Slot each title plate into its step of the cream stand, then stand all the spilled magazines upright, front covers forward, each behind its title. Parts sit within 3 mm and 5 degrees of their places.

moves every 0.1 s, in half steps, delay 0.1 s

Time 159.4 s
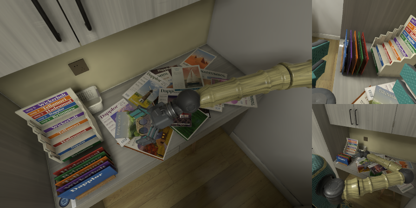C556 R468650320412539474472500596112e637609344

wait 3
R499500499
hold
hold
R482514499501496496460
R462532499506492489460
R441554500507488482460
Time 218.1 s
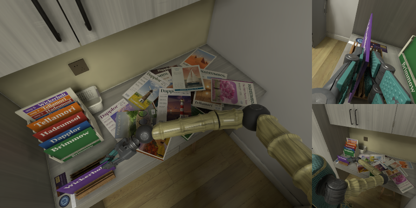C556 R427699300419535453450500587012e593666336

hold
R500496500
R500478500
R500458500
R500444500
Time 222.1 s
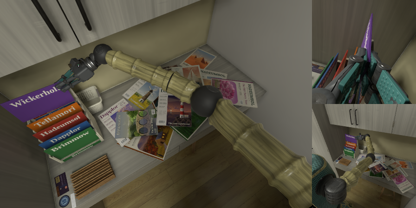C556 R385637368418527450447499585004e535631335

R503514506
R503504508
R503502508
R503500506
R500500503500500497500
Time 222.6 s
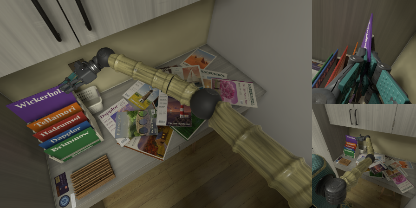C556 R386641370418526450448499585004e535633334

R497498500504500496500
R494498497506500494500
R496498499506500494500
R496500499504500496500
R496500499504502496500
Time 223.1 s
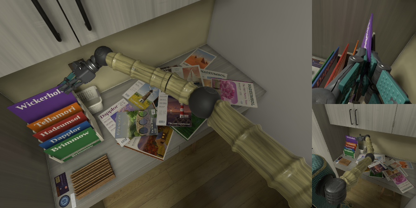C556 R385641369419531450447499585004e533630334

hold
R500498500501504501500
R501500501501506501500
hold
hold
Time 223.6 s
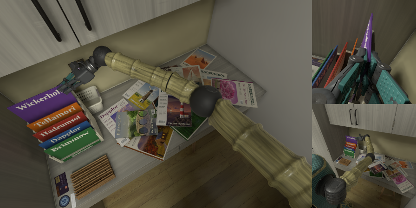C556 R384642369418533453450499587004e535630335

R499500501500502500500
hold
R501498501501502501500
hold
hold
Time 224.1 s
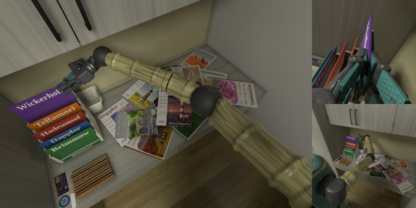C556 R384642369418534454451500587004e535630335

R500500500
R500504500
R499508501
R499512501
R499512501
R500512500
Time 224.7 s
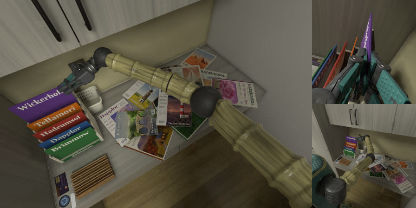C556 R384643369418534454451500587004e535631335

R500510500
R499510501
R499510501
R500510500
R500512500
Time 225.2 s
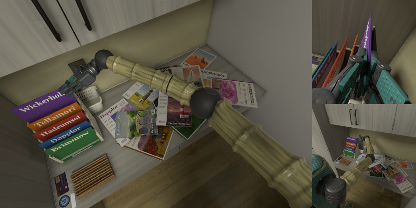C556 R384646369418534454451500587004e535632334

R499510501
R499510501
R500510500
R499512499503500500500
R499512499
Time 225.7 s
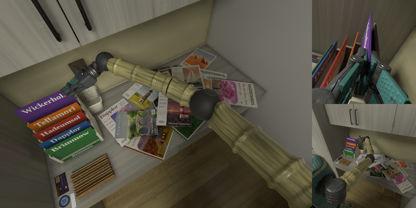C556 R384650369418534454451499587004e535634334

R499510499500500500500
R499510499
R499510499
R499510499499498501500
R499510499
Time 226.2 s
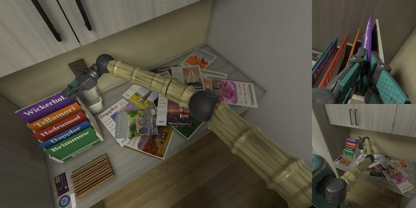C556 R384653369418534454451499587004e534635333

R500510497
R500510497
R499510499
R499510499
R499510499
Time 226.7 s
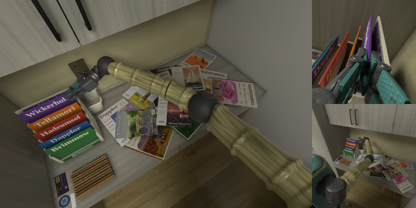C556 R384656369418534453450499587004e533636332

R499510499
R499510499
R499510499
R499510499
R500510497
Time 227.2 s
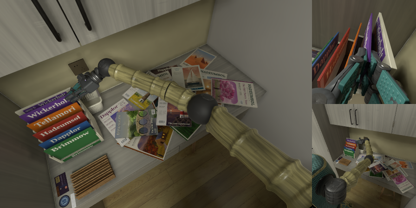C556 R384659369419534453450500587004e532637332

R499510496
R499512499
R499510499
R499500499
hold
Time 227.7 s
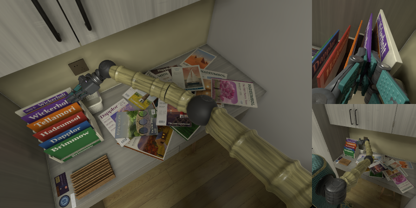C556 R384661369419534453450499587004e532639331

hold
hold
hold
hold
R499500499500500500510
R499500499499500499505
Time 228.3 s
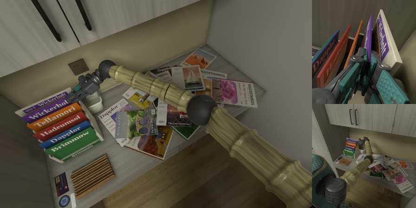C556 R384661369419534453450500587004e532639331

hold
hold
hold
hold
hold
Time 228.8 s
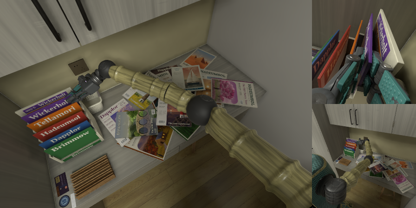C556 R383661368419534453450500587011e532638331

hold
R514492508
R531486517
R545480525
R555480530
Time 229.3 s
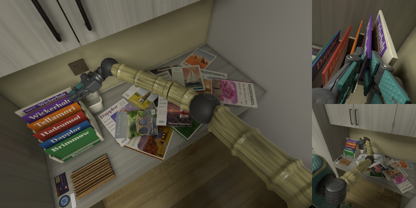C556 R388659371419534453450500587011e535638333

R561480527
R565482523
R566484518
R562488514
R545492509
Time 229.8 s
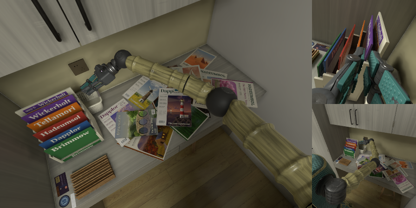C556 R405654378419534453450500587011e552639340

R530494504
R514498503
hold
hold
hold
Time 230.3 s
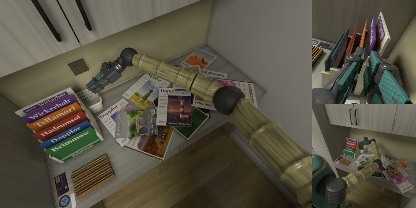C556 R411654379419534453450500587011e559640342

R520502497496506501540
R542506497490516504540
R571510500484526507540
R589512499480532508529
R603516496477536508500
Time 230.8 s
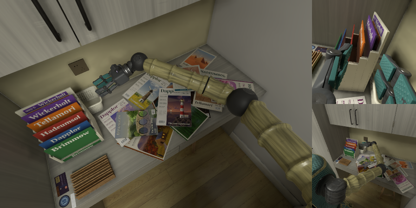C556 R422655378412528463463507593056e574646343

R612518493476540510500
R616518494475542511500
R617518496472542511500e657510473
R617518496472542511500
R616520494473542510500
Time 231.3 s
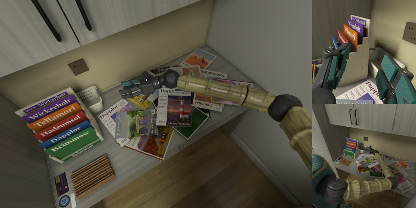C556 R453660377401515495499528596056e618654339

R615520493476542510500
R613518494476542510500
R615516496473542510500e598408484
R616518497473542510500
R617522496475542508500
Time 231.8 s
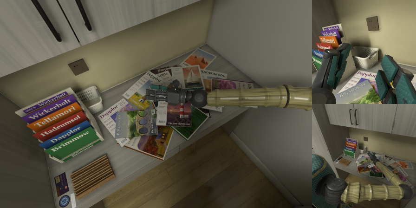C556 R485666376406509532532552579056e651636334

R616520497475542508500
R613518497473542510500e571486455
R615520496473542510500
R617524496476542510500
R617524499477542511500
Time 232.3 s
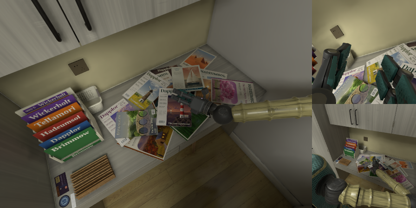C556 R518671375425514564552572545056e673628322

R616528500479540513500
R617532501480538514500e555488451
R617534501483536514500e551492449
R617536501484534516500
R615538504486532517500
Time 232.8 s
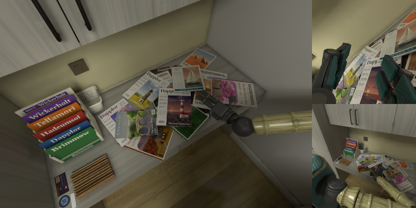C556 R551680374450520584552585511056e689624308

R613540506489530517500
R612542507492528520500
R613544509494528520500
R613548509494528520500
R612548507494526520500
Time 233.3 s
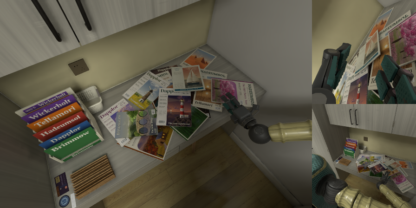C556 R583691376470521593535593491056e699617297

R612548507497524520500
R613548506497524520500
R612548507497526520500
R607546506497524520500
R596540506497522517500
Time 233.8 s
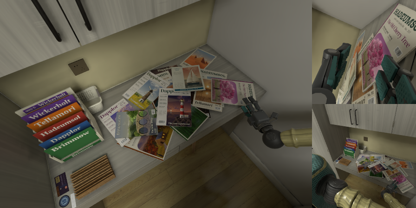C556 R615705378489519597513598482056e704613290

R579532506497518514500
R557524503499514510500
R534514500497510506500
R517506500
hold
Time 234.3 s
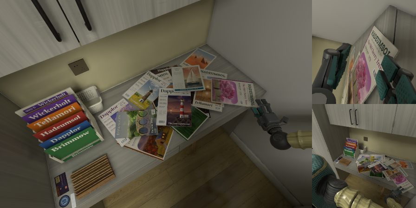C556 R632712379499521598500598479056e705611288

R499500499500500500500
hold
R497502500
R497514497507500501500
R497530494514498500500
R497546494521498499500e476556527
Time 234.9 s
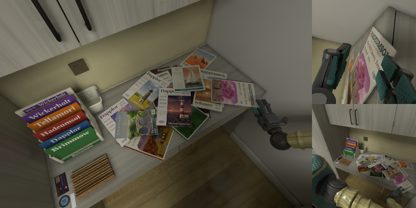C556 R632713379499519598499598481056e705612289

R497552497524498501500e470568530
R497554506523498500500
R494536525517498500500
R497514540
R496504541
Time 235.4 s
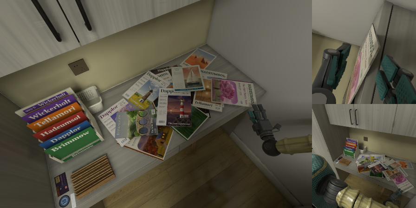C556 R631725381497501600500600499056e698627296

R497498534
R497498525
R497496514
R499498504
hold
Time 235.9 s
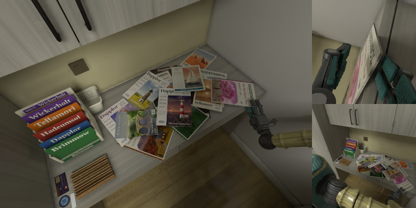C556 R631726389497500600500600500056e695629298

R499498499500500500460
R499498499500500500460
R499498499500500500460
R500500500500500500465
hold
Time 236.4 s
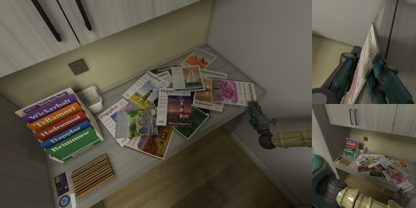C556 R631726389497500600499600500013e695629298

R499498499
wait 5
R499498499
hold
hold
R500474494
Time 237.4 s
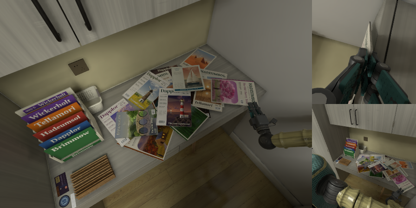C556 R631726389497500600499600500003e695629298

R501448493
R504430493501500499500
R503420492
R496416490503496500500
R484418493504492499500
